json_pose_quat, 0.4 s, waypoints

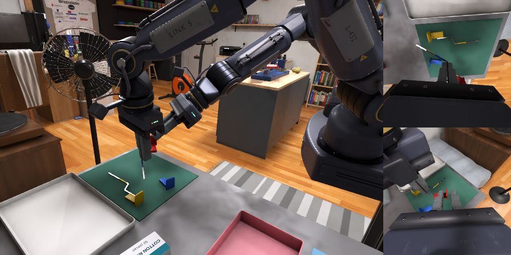R 507 432 109, 53 56 -63, 73 -69 0, 18. L 481 504 87, 1 -12 -99, 97 -25 4, 2. Camera 155 846 356, 47 -79 -39, -85 -52 4
{"right": {"position": [0.507, 0.432, 0.109], "rotation": [0.169, -0.829, -0.358, -0.395], "gripper": 0.018}, "left": {"position": [0.481, 0.504, 0.087], "rotation": [0.052, 0.789, 0.611, -0.035], "gripper": 0.002}}

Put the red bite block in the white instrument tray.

{"right": {"position": [0.495, 0.389, 0.130]}, "left": {"position": [0.485, 0.521, 0.087], "rotation": [0.055, 0.760, 0.647, -0.033], "gripper": 0.000}}
